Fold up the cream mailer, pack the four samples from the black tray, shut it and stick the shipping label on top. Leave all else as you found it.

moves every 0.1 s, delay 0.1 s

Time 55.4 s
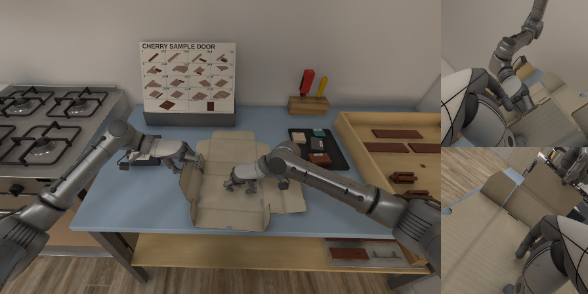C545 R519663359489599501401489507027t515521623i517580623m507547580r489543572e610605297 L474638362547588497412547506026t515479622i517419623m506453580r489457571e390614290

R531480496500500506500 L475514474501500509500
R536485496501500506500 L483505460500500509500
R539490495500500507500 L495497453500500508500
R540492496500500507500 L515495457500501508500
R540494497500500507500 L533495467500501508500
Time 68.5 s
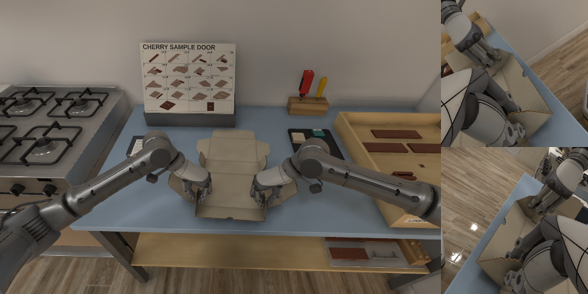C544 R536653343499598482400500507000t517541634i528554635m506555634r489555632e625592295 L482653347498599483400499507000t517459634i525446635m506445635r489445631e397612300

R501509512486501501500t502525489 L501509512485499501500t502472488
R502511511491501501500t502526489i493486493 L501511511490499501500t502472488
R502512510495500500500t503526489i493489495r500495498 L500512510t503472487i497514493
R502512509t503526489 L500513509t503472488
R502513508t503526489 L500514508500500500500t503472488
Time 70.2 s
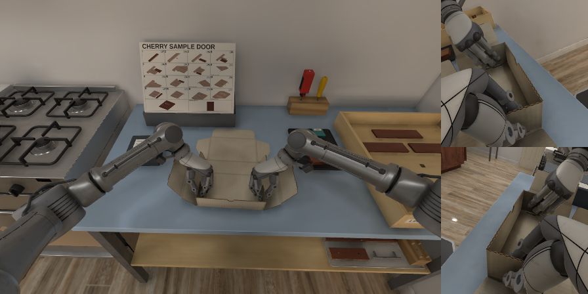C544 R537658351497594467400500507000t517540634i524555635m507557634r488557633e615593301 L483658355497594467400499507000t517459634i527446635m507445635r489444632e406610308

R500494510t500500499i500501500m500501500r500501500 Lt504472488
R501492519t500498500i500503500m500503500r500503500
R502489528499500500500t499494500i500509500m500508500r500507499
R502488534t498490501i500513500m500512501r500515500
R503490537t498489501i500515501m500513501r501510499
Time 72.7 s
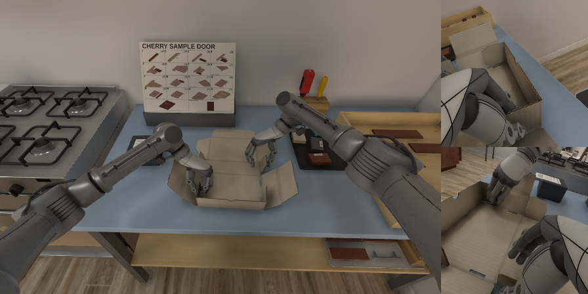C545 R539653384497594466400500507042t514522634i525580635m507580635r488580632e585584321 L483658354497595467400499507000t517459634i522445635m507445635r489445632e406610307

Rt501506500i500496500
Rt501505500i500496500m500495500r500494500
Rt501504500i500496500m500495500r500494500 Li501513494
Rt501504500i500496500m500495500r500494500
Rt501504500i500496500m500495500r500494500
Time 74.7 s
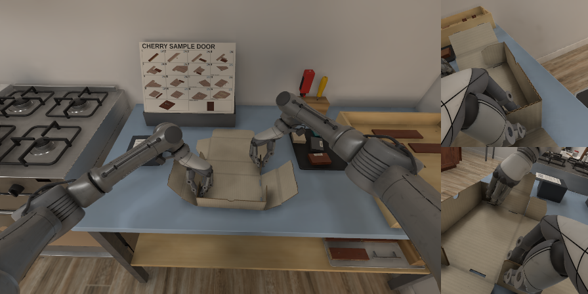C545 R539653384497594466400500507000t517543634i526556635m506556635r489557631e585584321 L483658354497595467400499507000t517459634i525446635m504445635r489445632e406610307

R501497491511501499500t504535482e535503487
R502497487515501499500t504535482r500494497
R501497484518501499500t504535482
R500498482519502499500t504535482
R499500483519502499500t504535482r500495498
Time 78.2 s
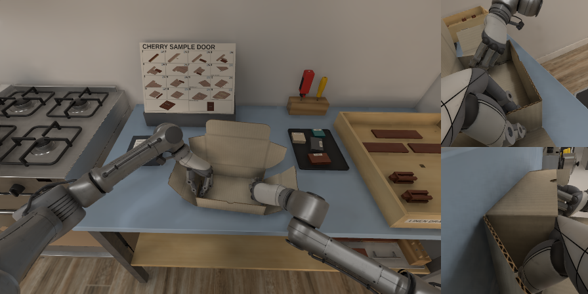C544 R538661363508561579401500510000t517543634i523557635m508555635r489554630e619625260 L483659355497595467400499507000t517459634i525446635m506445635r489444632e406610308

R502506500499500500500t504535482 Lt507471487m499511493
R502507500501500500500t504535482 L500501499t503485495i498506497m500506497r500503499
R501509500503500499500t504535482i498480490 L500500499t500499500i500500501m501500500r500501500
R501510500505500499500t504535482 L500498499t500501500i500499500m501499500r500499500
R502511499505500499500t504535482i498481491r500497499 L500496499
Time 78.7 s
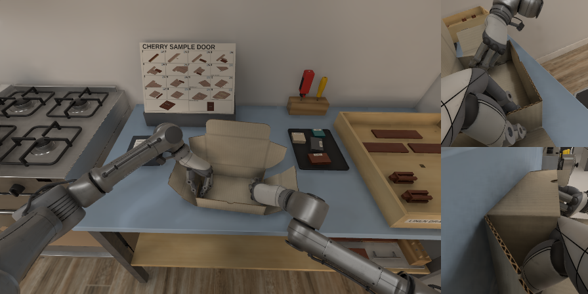C544 R537661363508559581401500510000t517543634i522557635m508555635r489554631e618626259 L483658355497595468400499507000t517460635i525445636m507444635r489444632e406610308

R503512499505500499500t504535482 L500492501503500500500t500500499i500499499m499499500r500498500
R503512499t504535482 L500486504508502500500t500500499m499499500r500498500
Rt504535482r500497498 L501480507513503499500t499504500i500495500m500495500r500495500
Rt504535482r500496498 L501475509517504498500t499508500i501487500m500490500r500489500
Rt504535482 L497472510518504496500t498511500i500486500m500487500r500488499
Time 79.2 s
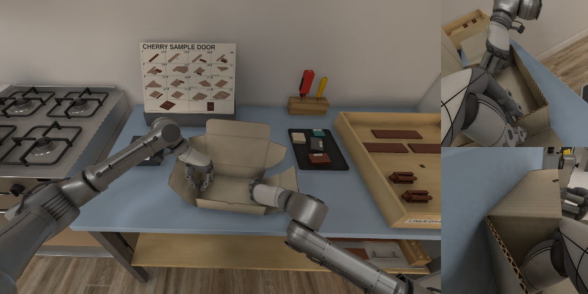C544 R538661363508557581401500510000t517543634i525557635m508555635r489554631e617627258 L483652358497598481400499510006t516463634i525441635m506441635r489440632e404608308

Rt504535482r500497499 L491469512517503493500t498511500i500486500m500487500r500488499
Rt504535482 L481468514514501490500m500490500r500490500
Rt504535482 L473468515512499486500t500503500r500494500
Rt504535482r500496498 L466470516510499484500
Rt504535482 L462473517508499483500t500499500
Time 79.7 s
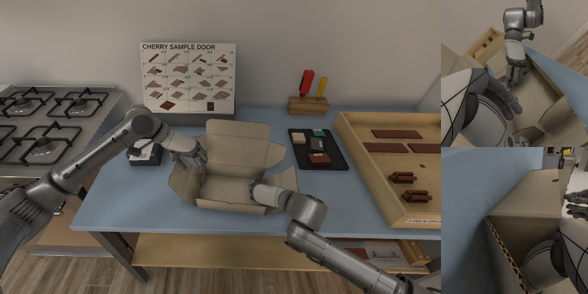C544 R537661363508557581401500510000t517543634i525557635m508555635r489554631e617627258 L475635366515598509402513513034t514475634i525425635m506425635r489424631e392605302

Rt504535482 L458483516507498483500i499499500
Rt504535482 L452498514505497483500
Rt504535482 L452515511504498484500
Rt504535482 L459529509504498486500
Rt504535482 L472538505504497489500
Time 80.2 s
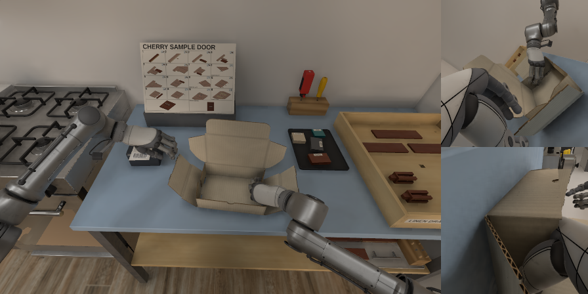C544 R538661363508557581401500510000t517543634i525557635m508555635r489554631e617627258 L452633374543588521410541513034t514474634i525424635m506424635r489424631e382607290

Rt504535482 L486540502504497492500
Rt504535482 L505533498503498494500
Rt504535482 L524521496501499494500
Rt504535482 L532508495500499494500
Rt504535482 L530497495501498494500
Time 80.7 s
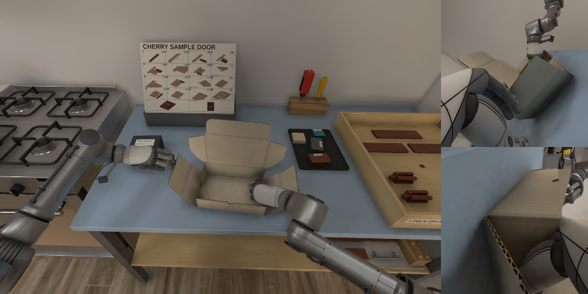C544 R538661363508557581401500510000t517543634i525557635m508555635r489554631e617627258 L453648374555579527416553513034t514474634i524424635m506424635r489424631e387618283

Rt504535482 L527491494502497493500
Rt504535482 L527489494503497492500
Rt504535482 L529489495503497492500
Rt504535482 L531491495503497492500
Rt504535482 L532494494503497493500
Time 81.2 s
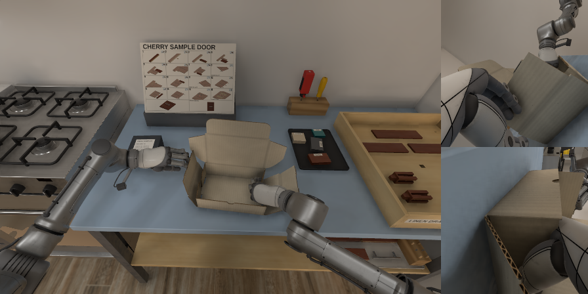C544 R538661363508557581401500510000t517543634i525557635m508555635r489554631e617627258 L470643372564569534424565511034t514474634i524424635m506425635r489424631e395627278

Rt504535482 L532497494503496493500
Rt504535482 L530501494504495493500
Rt504535482 L527505494505495495500i501499501
Rt504535482 L521508496505496499500
Rt504535482 L513509499505496504500i501496502
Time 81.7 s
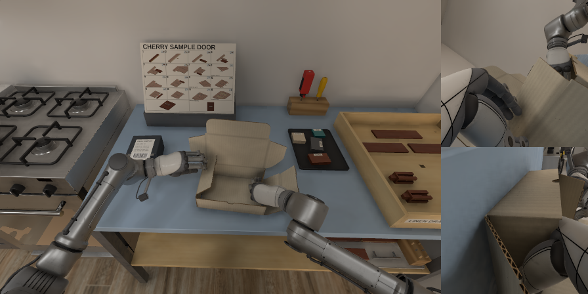C544 R538661363508557581401500510000t517543634i525557635m508555635r489554631e617627258 L484644370567560544430570510033t514474634i525427635m506424635r489424631e404634272

Rt504535482 L507510501504497509500i501496501
Rt504535482 L505510501503499514500
Rt504535482 L506508500503500517500
Rt504535482 L506507499503500518500
Rt504535482 L505507499503500519500
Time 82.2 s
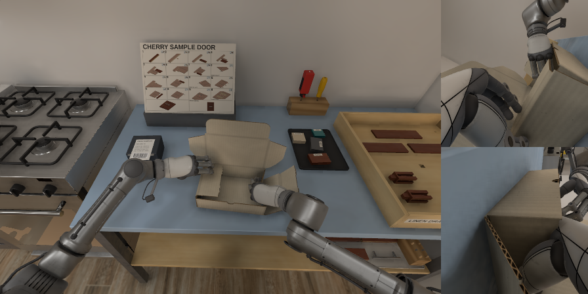C544 R538661363508557581401500510000t517543634i525557635m508555635r489554631e617627258 L486648370552570549416554512035t514474634i525422636m506424635r489424631e402633273

Rt504535482 L505508499503500519500i500501500
Rt504535482 L505507499502500519500i500502500
Rt504535482 L504508499501500519500
Rt504535482 L504508500502500519500i500503499
Rt504535482 L503509500502500519500
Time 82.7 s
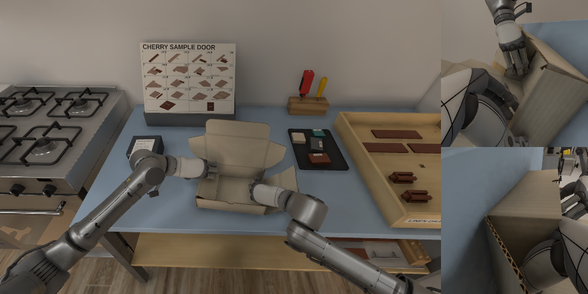C544 R537661363508557581401500510000t517543634i525557635m508555635r489554631e617627258 L487653370523582552403518514034t514474634i525423636m506424635r489424631e403630280

Rt504535482 L501509500502500520500i500503499
Rt504535482 L500508500502500519500
Rt504535482 L500508501501497517500i500502500
Rt504535482 L499508503499492514500
Rt504535482 L500506504499490512500
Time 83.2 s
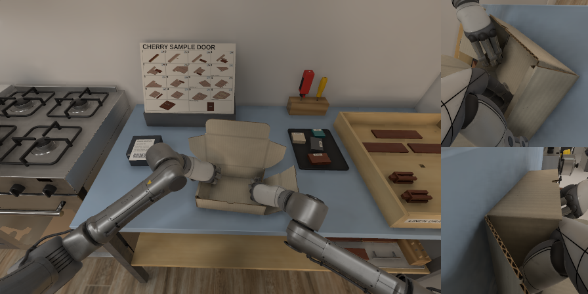C544 R537661363508557581401500510000t517543634i525557635m508555635r489554631e617627258 L486657370496584554401489511034t514474634i525424635m506424635r489424631e406629286

Rt504535482 L501503503500491511500
Rt504535482 L502501501500494508500
Rt504535482
Rt504535482
Rt504535482
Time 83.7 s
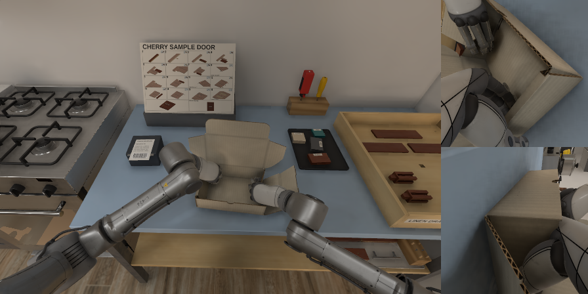C544 R537661363508557581401500510000t517543634i525557635m508555635r489554631e617627258 L486658371479583552403476500034t514474634i525424635m506424635r489424631e413629289

Rt504535482
Rt504535482 Lt502485500i500499500m501507501r500507502
Rt504535482 Lt502486501i501507501m500514495r499514496
Rt504535482 Lt502486500m499514494r499514495
Rt504535482 Lt502491499i501507500m499514494r500514495
Rt504535482 Lt503484497m499513494r501513494
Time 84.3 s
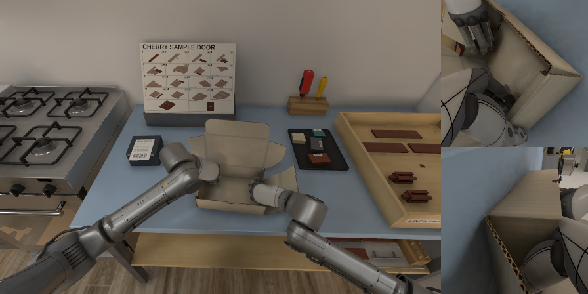C544 R537661363508557581401500510000t517543634i525557635m508555635r489554631e617627258 L486658371480583552403476500018t516464636i526428637m506432633r488438628e413629289

Rt504535482 Lt504477494m500513493r501513493
Rt504535482 Lt505472491i500503500m500513493r501512493
Rt504535482 Lt505473491m500513493
Rt504535482 Lt505475491m499512492r500510495
Rt504535482 Lt505476492
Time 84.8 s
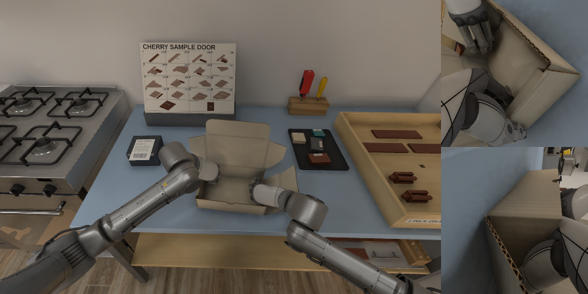C544 R538661363508557581401500510000t517543634i525557635m508555635r489554631e617627258 L485658371480583552403476501007t517460636i526433636m507440629r489442626e413629289

Rt504535482
Rt504535482
Rt504535482
R503512500502500500500t504535482 L501501499503500498500t501495499i498506500m503488507r501490506
R503511500499500500500t504535482 L501501498508502493500i498507500
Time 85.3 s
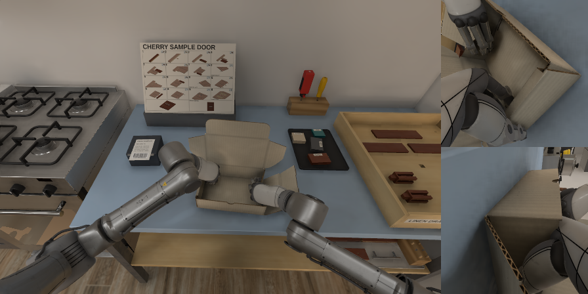C544 R537661363508558581401500510000t517543634i525557635m508555635r489554631e617627258 L485658371480583552403476502007t517461636i526434636m504441628r488443626e413629289

R503510500497500500500t504535482 L500501498512505489500i499508499
R503510501495500500500t504535482 L499501498513507489500t502487496i499505498m501498501r500499501
R503510501494500500500t504535482 L499501498514507490500t503472489i498511495m500506498r500503499
R503510500494500500500t504535482 L499502498515506491500t505460481i497517492m499510496r500505498
R504510500495500500500t504535482r500497499 L501503498516505492500t506458479i497519491m499509497r500505498
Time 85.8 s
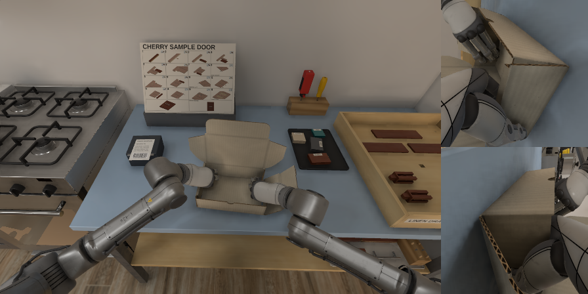C544 R538661364507563577400500510000t517543634i525557635m508555635r489553630e619624262 L485658371500572570401492508007t517460635i525439635m507433634r489436631e405632278

Rt504535482 L503505497517503494500t505460480e500512472
R503510500t504535482 L504506497514502496500t505461480m500502499r500502500e504511477
Rt504535482 L505508498508503498500t505461480e502505488
Rt504535482 L504511499504503498500t505461480
Rt504535482 L503513499504503498500t505460480r500503499
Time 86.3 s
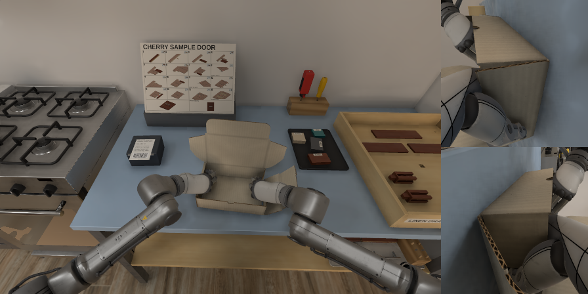C544 R538661364507564576400499510000t517543634i525557635m508555635r489553631e620622264 L485659372508556582401498511004t517459635i526440635m506438632r489439630e403636268

Rt504535482 L503516499505504498500t505460480
Rt504535482 L502518499505506497500t505460480
Rt504535482 L502519499506506497500t505460480
Rt504535482 Lt506459479m500501500
Rt504535482 Lt506459479
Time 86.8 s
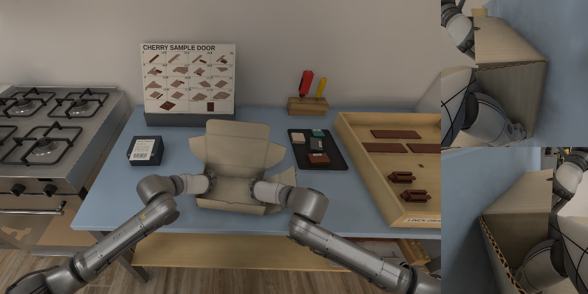C544 R537661364507564577400499509000t517543634i525558635m508555635r489553631e620622265 L485659372510556582401500512004t517460636i526441635m506439632r489440630e402635269

Rt504535482 L502518499t506459479
Rt504535482 Lt506459480
Rt504535482e497503499 Lt506459480
Rt504535482e491511493 Lt506459480
Rt504535482e485517488 Lt506459480
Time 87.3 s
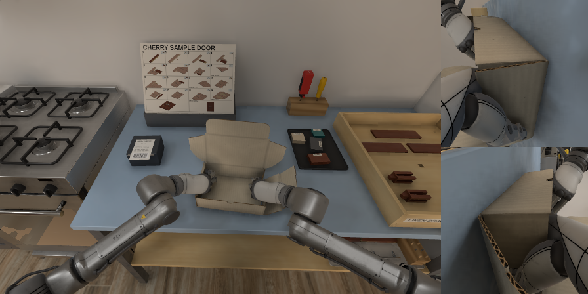C544 R537661364507564577400499509000t517543634i525557635m508555635r489553631e619623264 L485659372510556582401500512004t517461635i526441635m506439632r489440630e402635269

Rt504530486i497483492m498491496e482518486 Lt506459480
R501506500498501500500t501513495i499493497m499496498r500499499 L502517499506504499500t506459480
R500501499500501500500t500499500i499500500m501500500r500501500 L502515499505501501500t506459480
R499498499i499501500m501501500 L502512499504497503500t506459480
R499496500i500501500r500501500e499501500 L502509499503494505500t505460480
